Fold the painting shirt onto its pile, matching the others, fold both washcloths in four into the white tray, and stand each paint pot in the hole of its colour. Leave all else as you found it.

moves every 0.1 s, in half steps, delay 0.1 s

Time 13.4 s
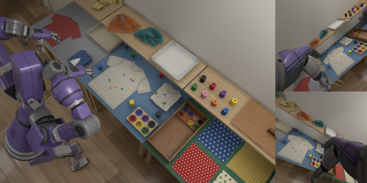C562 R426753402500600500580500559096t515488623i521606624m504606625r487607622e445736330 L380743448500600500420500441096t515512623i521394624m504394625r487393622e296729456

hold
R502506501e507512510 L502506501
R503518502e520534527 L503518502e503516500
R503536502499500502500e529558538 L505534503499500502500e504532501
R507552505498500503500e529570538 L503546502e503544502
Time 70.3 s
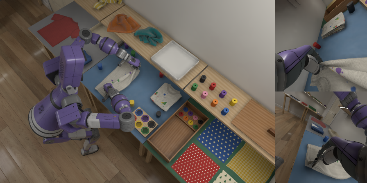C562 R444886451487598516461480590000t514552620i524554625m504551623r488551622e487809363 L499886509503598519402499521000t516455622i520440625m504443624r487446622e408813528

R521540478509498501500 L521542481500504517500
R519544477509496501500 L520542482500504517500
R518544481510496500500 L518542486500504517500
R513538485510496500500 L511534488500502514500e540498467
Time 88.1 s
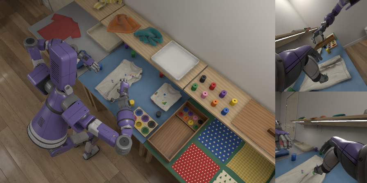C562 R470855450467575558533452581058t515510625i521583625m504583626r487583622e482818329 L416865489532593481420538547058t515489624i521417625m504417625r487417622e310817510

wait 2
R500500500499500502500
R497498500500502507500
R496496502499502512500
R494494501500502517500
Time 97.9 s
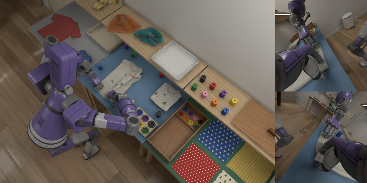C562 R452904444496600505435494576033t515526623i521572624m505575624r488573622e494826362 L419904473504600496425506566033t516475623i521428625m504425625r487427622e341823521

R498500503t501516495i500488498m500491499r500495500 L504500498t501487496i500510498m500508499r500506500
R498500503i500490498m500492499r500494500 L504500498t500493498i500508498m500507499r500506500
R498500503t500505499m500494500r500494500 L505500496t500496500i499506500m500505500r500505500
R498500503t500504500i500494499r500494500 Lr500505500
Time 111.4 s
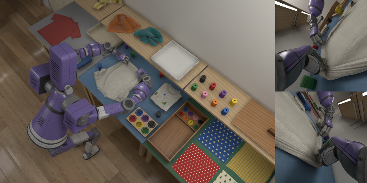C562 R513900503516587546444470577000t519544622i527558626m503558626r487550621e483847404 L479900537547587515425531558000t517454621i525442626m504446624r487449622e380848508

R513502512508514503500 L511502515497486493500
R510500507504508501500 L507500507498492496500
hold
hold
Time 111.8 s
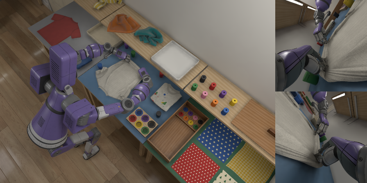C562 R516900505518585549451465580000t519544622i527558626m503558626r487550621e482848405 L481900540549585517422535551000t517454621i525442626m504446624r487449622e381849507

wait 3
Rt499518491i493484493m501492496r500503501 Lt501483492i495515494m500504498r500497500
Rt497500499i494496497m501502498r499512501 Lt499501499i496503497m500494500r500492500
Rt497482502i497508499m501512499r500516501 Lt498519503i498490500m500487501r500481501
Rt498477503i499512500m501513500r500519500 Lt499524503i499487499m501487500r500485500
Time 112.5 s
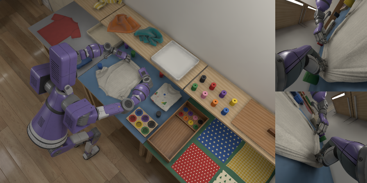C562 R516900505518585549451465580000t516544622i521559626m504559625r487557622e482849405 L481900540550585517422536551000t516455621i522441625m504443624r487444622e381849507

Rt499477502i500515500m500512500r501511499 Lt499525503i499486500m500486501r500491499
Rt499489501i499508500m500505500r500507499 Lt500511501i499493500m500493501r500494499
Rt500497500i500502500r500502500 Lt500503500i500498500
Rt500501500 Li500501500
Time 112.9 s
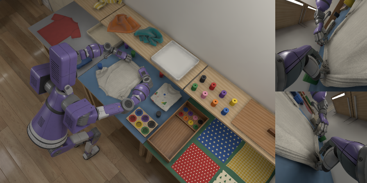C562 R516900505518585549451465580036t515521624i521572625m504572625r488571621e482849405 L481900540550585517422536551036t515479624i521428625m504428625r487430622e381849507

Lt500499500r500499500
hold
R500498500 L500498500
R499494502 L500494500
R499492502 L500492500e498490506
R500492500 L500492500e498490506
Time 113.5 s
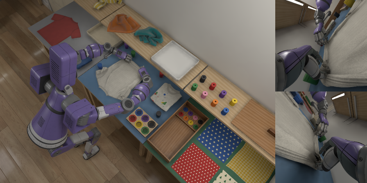C562 R516900505518585549451465580034t515522624i521571626m504572625r487572622e482848405 L481900540550585517422536551035t515478624i521429625m504428626r487428622e380849508

R501492498 L500492500e497492505
R500492500 L500494500
L500494500
hold
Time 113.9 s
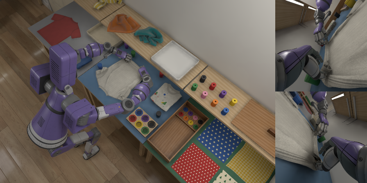C562 R516898505518585549451465580034t515522624i521571626m504572625r487572622e483848404 L481898540550585517422536551035t515478624i521429625m504428626r487428622e380848509

R500500500
hold
Rt500499500i500501500m500501500r500502500 L500498500t500501500i500499500m500499500r500499500
R498486496499502502500t500493500i500507500m500507500r500507500 L497486498499498502500t500507500i500493500m500494500r500493500
R494466488498504503500t500492500i500508500m500508500r500508500 L489468495499496502500t500508500i500492500m500493500r500492500
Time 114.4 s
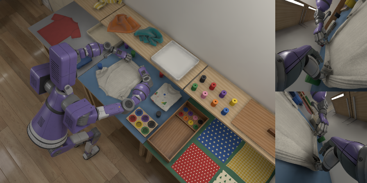C562 R516898505518585549451465580035t515522624i521572626m504572625r487573622e483847404 L481898540549585517421536551036t515478624i521428625m504428626r487427622e380847509

R489446477498508503500e538464443 L479446488498492503500
R485434470495512504500 L470432484497488505500t500503500
R481434464493516507500 L464434482491484509500
R479442461489520512500 L461444479487480511500
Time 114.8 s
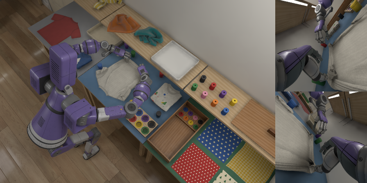C562 R513885499520588544459466585050t515514624i521579626m504580625r487580622e491837391 L475885537545588519416534543050t515486624i521421625m504421626r487420622e367839516

R479450458487526515500 L458450480486474512500e449416527
R480454456487528515500 L455454480485472514500
R482454453487528515500 L452454481485472514500
R482456450484528516500 L450456481485472514500
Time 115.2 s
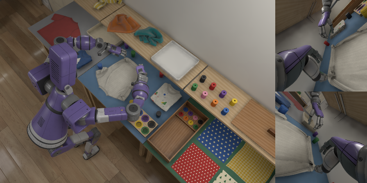C562 R509877491519592534476471592050t515514624i521579626m504580625r487580622e495824383 L467877534534592518408529526050t515486624i521421625m504421626r487420622e359826520

R483458448484528516500e502428467 L448456483485472514500
R484462447485528514500 L447460484484472516500
R485464442487528515500 L443464484484472516500
R482468438484530516500 L440468484485472514500
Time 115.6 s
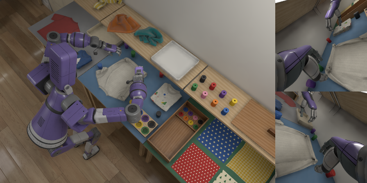C562 R505868478514597520500480598050t515514624i521579626m504580625r487580622e495808373 L454867530520597513402520502050t515486624i521421625m504421626r487420622e348812521

R484470437484528516500 L437472485485472514500
R484474437485528514500 L436474484487472515500
R484480432485528514500e492484453 L432480486486472517500
R485484428485528514500e490484451 L429484486487472515500e454484489
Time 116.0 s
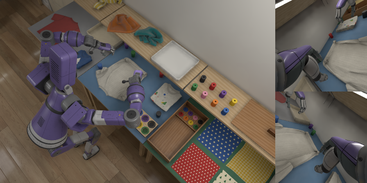C562 R502862465507599508521491597050t515514624i521579626m504580625r487580622e494804363 L440862526508599507402509481050t515486624i521421625m504421626r487420622e338809520

R486490434486524512500e491492454 L435490488488476513500
R490494449490518510500e492492467 L448494490490482510500
R494500467493512507500e495498479 L467500494493488507500
hold
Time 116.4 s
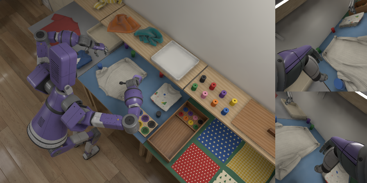C562 R499861454501600501534499594050t515514624i521579626m504580625r487580622e493803356 L429861524501600501405501468050t515486624i521421625m504421626r487420622e332807518

L498500499
hold
hold
hold
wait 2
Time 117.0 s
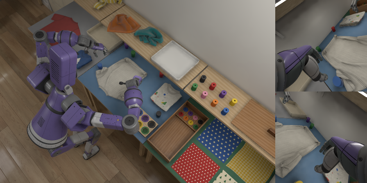C562 R499861453500600500535500594050t515514624i521579626m504580625r487580622e492803355 L429861524500600500406500467050t515486624i521421625m504421626r487420622e330807518

hold
R497502500 L498500499
R487508501500492500500 L496508492500506500500
R473518500500484500500 L490516483500514500500
R458528500502478501500 L485528472500524500500
R448534500503472500500 L483534466500530497500
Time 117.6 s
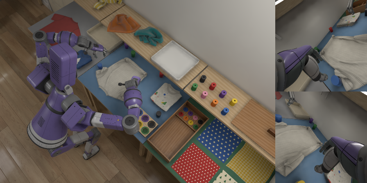C562 R495863453500600500528500596050t515514624i521579626m504580625r487580622e493804355 L427863522500600500404500473050t515486624i521421625m504421626r487420622e329808518

R441540500503468500500 L482542460500532497500
R443540501503468500500 L485540460500532497500
R444542502502468501500 L489542457500532500500
R445544505502468501500e504506518 L492542460500532500500
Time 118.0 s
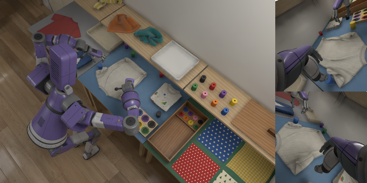C562 R484871453500600502507498600050t515514624i521579626m504580625r487580622e493807356 L424871514502600500400502496050t515486624i521421625m504421626r487420622e326811517

R447544506502468501500e507510525 L493544458498532499500
R447544506500466500500e506512526 L494544457498532499500
R447544506500466500500e506518529 L497544456500532497500
R448544507502468501500e506516533 L499544457500532497500
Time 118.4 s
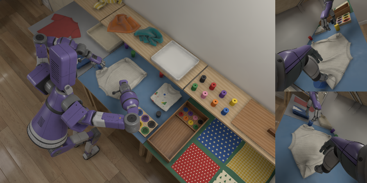C562 R473880454500600502483498599050t515514624i521579626m504580625r487580622e494810360 L423880505502600499402502518050t515486624i521421625m504421626r487420622e326815517

R445546508502470501500e506514536 L500548456500532500500
R447546509502470501500 L501546454500532500500
R446546511500470500500 L507546449500530500500e537514509
R446548513500470500500 L511546447500528500500e545512510
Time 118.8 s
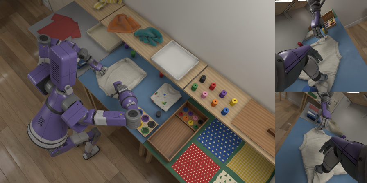C562 R460891457499600503459497591050t515514624i521579626m504580625r487580622e496814370 L423891494503600499410503543050t515486624i521421625m504421626r487420622e332819519

R457550511500476500500 L511550457500524500500e546516508
R468554507500480500500 L509554467500522500500
R483550503500488500500 L506550482
R493542503500494500500 L503542492500504500500
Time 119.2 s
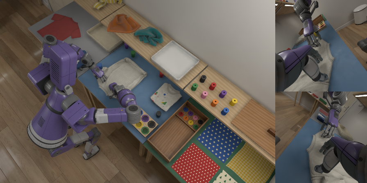C562 R454900458499600502447498585050t515514624i521579626m504580625r487580622e496817377 L425900487503600499416503555050t515486624i521421625m504421626r487420622e339821520

R500524500 L500526497
R500508500 L500508500
Lm500499500
Lt501499500
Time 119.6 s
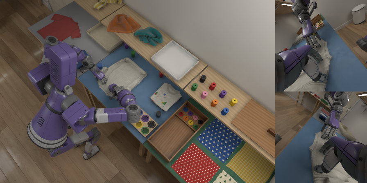C562 R453904458499600502446498584051t515514624i521579626m504580625r487580622e496820380 L425904487503600499417503555051t514486624i521421625m504421626r487420622e341824521

R501504498
R499504492 L496502495
R496504485t500501501 L493502485
R493504475 L490504476
R489504467t502499501 L488502469m500499499
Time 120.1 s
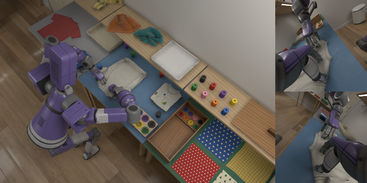C562 R453904457499600502446498584049t513516624i521580626m504580625r487580622e496820379 L424904485503600499417503555051t514486624i521421625m504421625r487420622e341824520

R488506465 L486502468t502499500
R488506465t503497500 L486502468
R488506465t504497500 L486502468t503499500
R488506465t504496500 L486502468m500501500
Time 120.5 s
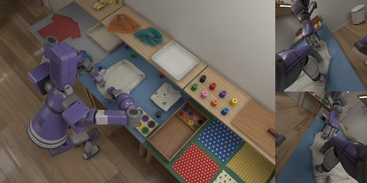C562 R450904451499600502446498584048t513517624i521580626m504580625r487580622e496821373 L422904479503600499417503555050t514485624i521421625m504420625r487420622e340825520

R490504469 L488502472m500501501
R493504475t504496501 L492502480e500502500
R496504485 L495502487
Lt502500501
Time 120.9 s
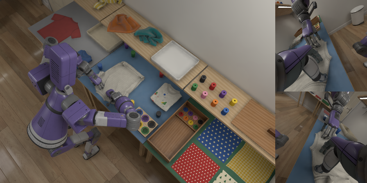C562 R448904445499600502446498584050t515515624i521580626m504580625r487580622e495822368 L420904474503600499417503555050t515485624i521421625m504421625r487420622e339826520

hold
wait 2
R501502498 L500500500t503501500
R504486498500504500500t503498500 L502484501
R508466499500506500500e500476486 L505464503500496500500
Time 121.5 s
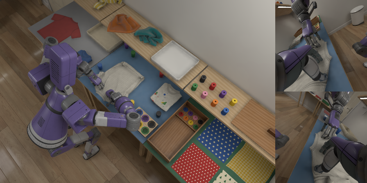C562 R448904445499600502446498584051t516514625i521580626m504580625r487580622e495822366 L420904473502600499417502555050t516485625i521421625m504421625r487420622e340825520

R514454505502512501500t500500499 L511454508500488500500t499500500
R517458510502518501500t498502500i500497500m500498501r500497500 L515458513498480499500t498497500i500503500m500503500r500503500
R521468515502526501500t497508500i500491500m500492501r500491500 L517468517498474499500t498491500i500508501m500509500r500508500
R522476518503532500500t498512500i500488500m500488500r500488500 L520476520500470497500t499488500i500512500m500512500r500512500
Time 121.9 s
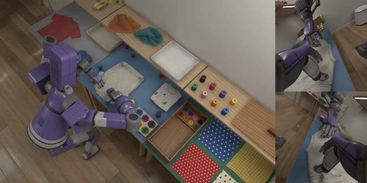C562 R451896446499600502453497588051t517513624i521579626m504579625r487580622e495819364 L422896475503600499413503549049t516485625i521421625m504421625r487420622e338823520

R522484521501532498500t499512500i500487500m500487500r500488500 L522484521501468498500t499488500i500512500m500512500r500512500
R525486523501534498500t500511500i500494500m500494500r500494500 L524486525501466498500t500497499i500503499m500502499
R527488527502532501500t500504500i500495500m500495500r500495500 L527488527500466497500t501487496i500508498m500504498r500505500
R531488529502534501500t500504500 L532488530500466497500t500497500i500503500m500503500
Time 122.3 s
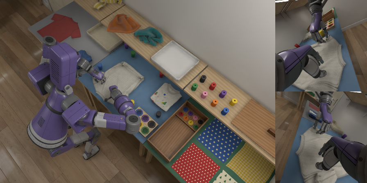C562 R456892450500600504473497596025t515526625i521565626m504566626r487566622e495821362 L426892479504600500404504529025t515473625i521433625m504434625r487434622e337824520

R534488532503532500500t500502499i500496499m500497499 L534488532501468498500t500492498i500505499m500504499e519502504
R536490536503534500500t500508498i500495499m500497499 L536488536501468498500t501485495i500508498m500505499e522502503
R539490538503534500500t500501500i500501500m500499500 L538490539501466498500t500502500i500499500m500499500e525504503
R541492539501532498500i500502500 L538494539501466498500t500496499i500503500m500501500e528506503
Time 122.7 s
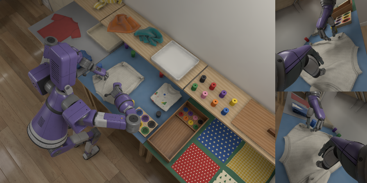C562 R462890456500600505497495600017t515531624i521561625m504563625r487564622e495823365 L433890486505600501400505505011t516464622i521439624m504437624r487436622e341825520

R543494543501532498500 L542494545501468498500t499510504i500495502m500498502
R546494545503534500500m500501500e501502540 L545494547500468497500t500500501i500500501m500501500
R548494549503534500500 L548494549500466497500t499506502i500497501m500499501
R552494552503534500500 L552496552501466498500
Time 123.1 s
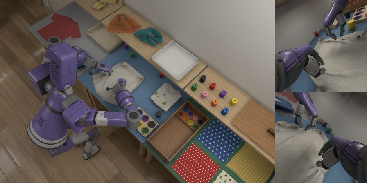C562 R473888466502600506524494597018t515530624i521563625m504563625r487564622e496824373 L443888496506600502403506479013t515466623i521438625m504437625r487436622e349827521

R555496554501532498500 L555496554501468498500
R558498556501532498500 L557498558501468498500e551502497
R560498560503532500500 L559498562502466497500e555502495
R560498560503532500500 L559498562502468497500t500501500e557504492
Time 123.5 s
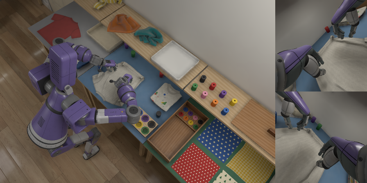C562 R484888477504600506545493589018t515530624i521563625m504564625r487564622e495825384 L454888507506600503410507457018t515469624i521437625m504436625r487436622e360828520

R553500553503528500500 L552498554501472498500e551508490
R540500541501522498500 L540498541501480498500e537502492
R523500523501512498500 L523500523501488498500
hold
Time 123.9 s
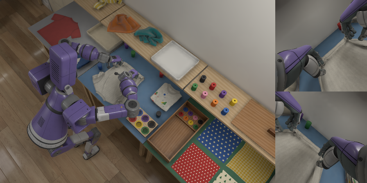C562 R493888487505600506559492580018t515530624i521563625m504564625r487564622e494826391 L463887517507600505419508442018t515470624i521437625m504436625r487436622e367829518

hold
hold
R500500500
hold
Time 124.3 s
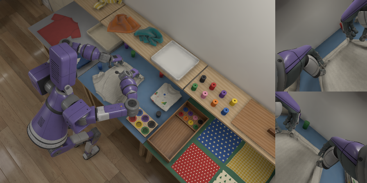C562 R494887488505600506561492579018t515530624i521563625m504564625r487564622e493826392 L464887518507600506420509441018t515470624i521437625m504436625r487436622e368829518

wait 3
R500508503 L502508501
R501518506501500498500 L505518503
R503530510 L508530503501500498500
R505538511501498498500 L509536504502502497500
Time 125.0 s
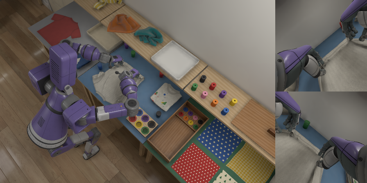C562 R495890488506600507561491579018t515530624i521563625m504564625r487564622e493827393 L465890518507600506420509441018t515470624i521437625m504436625r487436622e369830518

R505540511503498500500e495516511 L508540503
R503540510 L509538504501502498500
R502538511504500498500 L509538504
R505538511 L509538504502500497500
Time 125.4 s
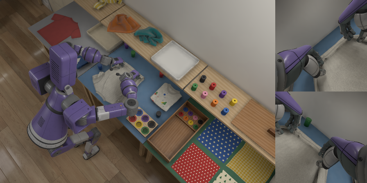C562 R495898491506599508560490579018t515530624i521563625m504564625r487564622e492831395 L467897519508599507419511442018t515470624i521437625m504436625r487436622e370834517

R503532510501498498500 L508534503
R503524507501498498500 L506524502
R500514503 L502514501
hold
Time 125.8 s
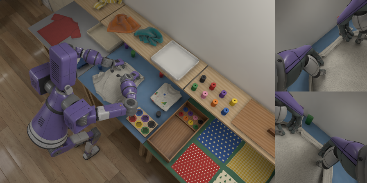C562 R496903493507599510559488580018t515530624i521563625m504564625r487564622e490835397 L468903520510599507419512442018t515470624i521437625m504436625r487436622e372839515

hold
L500504503500502500500
Le502494501
L499502502500500500500t501501501
hold
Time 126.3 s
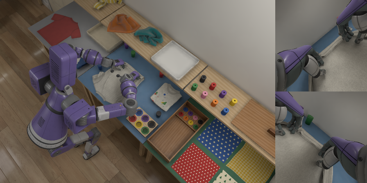C562 R496903492507599510559488580018t515530624i521563625m504564625r487564622e490835397 L468903520510599507419512443018t515470624i521437625m504436625r487436622e372838515

hold
R503504502499500502500t500497500i500502500m500502500r500503500 L503504502499500502500t501503500i500497500m500498500r500498500
R504504505498500503500t500496500i500503500m500503500 L505504503498500503500t501504500i500498500
R505504506496500502500t500494500i500505500m500504500r500505500 L507504505498500503500t501507500i500495500m500495500r500495500
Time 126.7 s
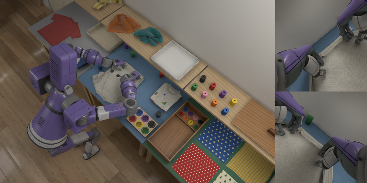C562 R496903493507599509559488580019t515530624i521564625m504564625r487564622e490835397 L468903520510599507419512442019t515470625i521436625m504436625r487436622e372838515

R505504506i500503500r500503500 L507504505498500503500t501505500i500498500m500498500r500498500
R504504505497500500500t500493500i500505500m500505500r500505500 L505504503t500508500i500495500m500495500r500495500
R504504505498500503500i500502500m500503500r500503500 L505504503498500503500t500505500i500498500m500498500r500498500
R505504506t501491500i500505500m500505500r500505500 L505504503t501509500i500495500m500494500r500494500
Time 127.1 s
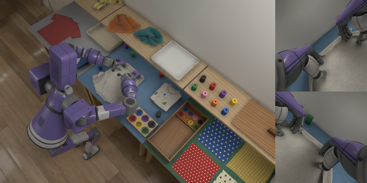C562 R497903494506600507559491580029t515525624i521568625m504568625r487569622e490835399 L470903521508600506419510442028t515475624i521432625m504432625r487432622e374837515

R504504505497500500500i500503500m500503500r500503500 L505504503t501507500i500497500m500497500r500497500
R505504503497500500500t501491500i500505500m500505500r500505500 L505502503499500502500t501510500i500494500m500494500r500494500
R503504502 L505502503t501507500i500497500m500497500r500497500
R504504505499500502500t501490500i500505500m500505500r500505500 L505502503499500502500t500510500i500495500m500494500r500494500
